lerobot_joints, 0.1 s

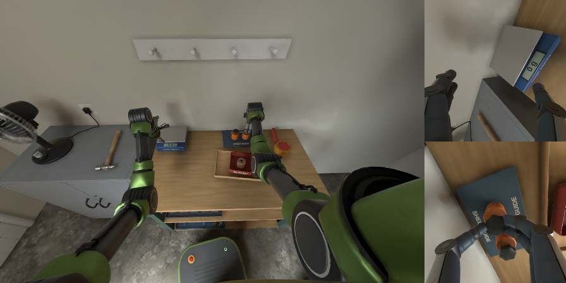R joints 16 43 58 -7 -61 -169, 751 -419 108, 0 0 -100, -90 43 0, 26, tips 0 -22 144, 12 21 146, -12 21 146. L joints -4 35 86 6 -112 9, 762 158 217, 74 -6 -67, -67 -10 -74, 126, tips 0 75 145, 12 -74 147, -12 -74 147. Torso joints 637. Base. Camera 111 -18 818, 63 -14 -77, -22 -98 0
{"right_j1.pos": 15.5, "right_j2.pos": 42.8, "right_j3.pos": 57.6, "right_j4.pos": -7.1, "right_j5.pos": -61.1, "right_j6.pos": -168.7, "right_grip.pos": 21, "right_thumb_x.pos": 0.0, "right_thumb_y.pos": -21.7, "right_thumb_z.pos": 143.9, "right_index_x.pos": 11.5, "right_index_y.pos": 21.3, "right_index_z.pos": 145.8, "right_middle_x.pos": -11.5, "right_middle_y.pos": 21.5, "right_middle_z.pos": 146.3, "left_j1.pos": -4.3, "left_j2.pos": 35.5, "left_j3.pos": 85.7, "left_j4.pos": 6.3, "left_j5.pos": -112.4, "left_j6.pos": 9.2, "left_grip.pos": 100, "left_thumb_x.pos": 0.0, "left_thumb_y.pos": 75.2, "left_thumb_z.pos": 145.4, "left_index_x.pos": 11.5, "left_index_y.pos": -74.1, "left_index_z.pos": 146.5, "left_middle_x.pos": -11.5, "left_middle_y.pos": -74.1, "left_middle_z.pos": 146.5, "t1.pos": 636.9, "forward.pos": 0.0, "left.pos": 0.0, "turn_left.pos": 0.0}

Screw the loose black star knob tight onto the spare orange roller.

{"right_j1.pos": 15.2, "right_j2.pos": 42.4, "right_j3.pos": 57.2, "right_j4.pos": -9.7, "right_j5.pos": -60.3, "right_j6.pos": -164.5, "right_grip.pos": 9, "right_thumb_x.pos": 0.0, "right_thumb_y.pos": 8.3, "right_thumb_z.pos": 129.9, "right_index_x.pos": 11.5, "right_index_y.pos": -3.7, "right_index_z.pos": 135.9, "right_middle_x.pos": -11.5, "right_middle_y.pos": -5.8, "right_middle_z.pos": 134.4, "left_j1.pos": -4.3, "left_j2.pos": 35.5, "left_j3.pos": 85.7, "left_j4.pos": 6.3, "left_j5.pos": -112.4, "left_j6.pos": 9.2, "left_grip.pos": 100, "left_thumb_x.pos": 0.0, "left_thumb_y.pos": 75.2, "left_thumb_z.pos": 145.4, "left_index_x.pos": 11.5, "left_index_y.pos": -74.1, "left_index_z.pos": 146.5, "left_middle_x.pos": -11.5, "left_middle_y.pos": -74.1, "left_middle_z.pos": 146.5, "t1.pos": 636.9, "forward.pos": 0.0, "left.pos": 0.0, "turn_left.pos": 0.0}
